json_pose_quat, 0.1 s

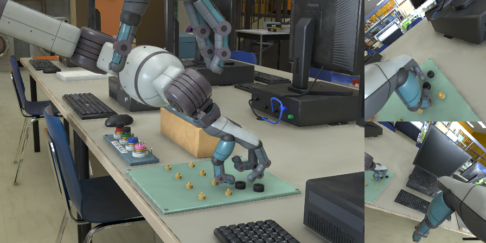R 585 -420 342, 0 0 -100, 100 0 0, 119, tips 21 -14 152, 30 130 154, 6 130 155. L 819 -71 11, 4 1 -100, -99 -10 -4, 17, tips 24 -32 133, 25 -84 135, 9 -54 93. Base. Camera 459 -1159 428, 19 95 -23, 98 -20 1
{"right": {"position": [0.585, -0.420, 0.342], "rotation": [0.000, -0.707, -0.707, 0.000], "gripper": 0.119, "thumb": [0.021, -0.014, 0.152], "index": [0.030, 0.130, 0.154], "middle": [0.006, 0.130, 0.155]}, "left": {"position": [0.819, -0.071, 0.011], "rotation": [0.015, -0.743, 0.669, -0.013], "gripper": 0.017, "thumb": [0.024, -0.032, 0.133], "index": [0.025, -0.084, 0.135], "middle": [0.009, -0.054, 0.093]}, "base": [0.000, 0.000, 0.000]}

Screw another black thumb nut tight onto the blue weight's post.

{"left": {"position": [0.819, -0.071, 0.000], "middle": [0.009, -0.054, 0.092]}}
